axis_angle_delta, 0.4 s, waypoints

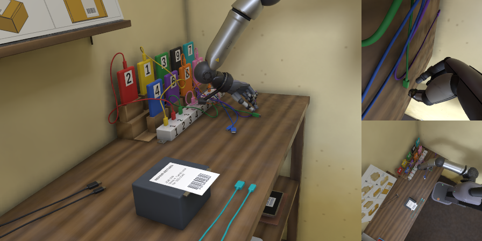R 391 -198 33, -68 23 -69, -32 -95 0, 7, tips 13 25 105, 13 53 106, 5 37 63, -8 34 56. Base. Camera 318 835 419, 28 -88 -38, -96 -27 -8

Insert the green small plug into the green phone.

position: 0.0 -0.2 -2.2; thumb: 0.0 0.0 0.0; index: 0.0 0.0 0.0; middle: 0.0 0.0 0.0; ring: 0.0 0.0 0.0
base: 0.0 0.0 0.0
